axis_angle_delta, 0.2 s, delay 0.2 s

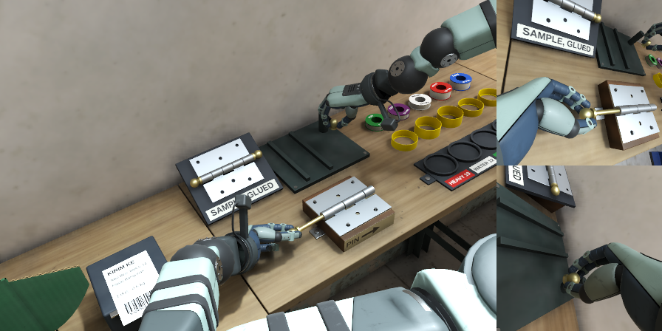R 626 -37 66, 34 0 -94, 72 64 25, 12, tips 12 27 104, 20 50 105, 5 52 105, -9 36 47. L 438 207 39, -20 -93 -31, -82 -1 57, 15, tips 13 -24 105, 20 -51 106, 5 -52 106, -8 -34 56. Base. Camera -7 477 646, 69 -32 -65, -50 -86 -10

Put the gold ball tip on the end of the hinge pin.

right position: -5.7 -1.3 1.9; rotation: 0.92 0.28 -0.28 26.5; gripper: 0.0; thumb: 0.1 1.2 -0.4; index: -0.1 -0.6 -0.2; middle: 0.0 -0.5 -0.2; ring: 0.0 0.0 0.0
left position: 0.0 -0.2 0.0; gripper: 0.0; thumb: 0.1 -1.4 -0.4; index: -0.1 0.7 -0.3; middle: 0.0 0.5 -0.3; ring: 0.0 0.0 -0.2
base: 0.0 0.0 0.0
